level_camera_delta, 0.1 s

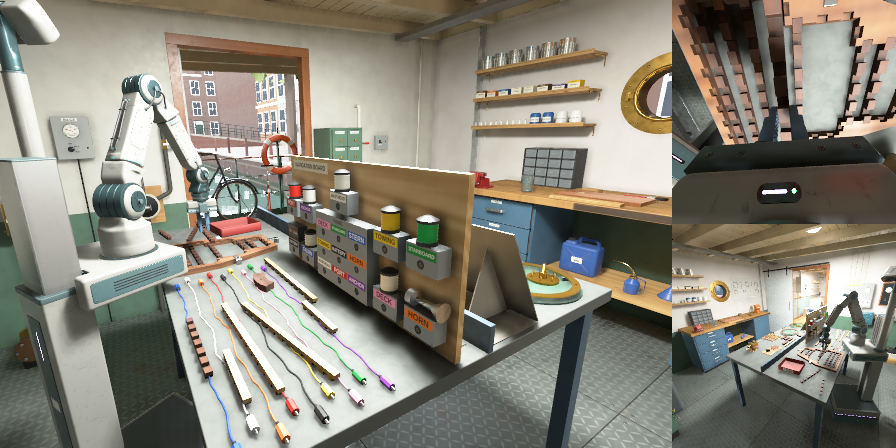R -557 371 1385, 0 100 0, 86 0 51, 15. Base. Camera 1348, -1 25 97, 100 2 0

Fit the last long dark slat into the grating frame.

R495539493500500500485 B500500500
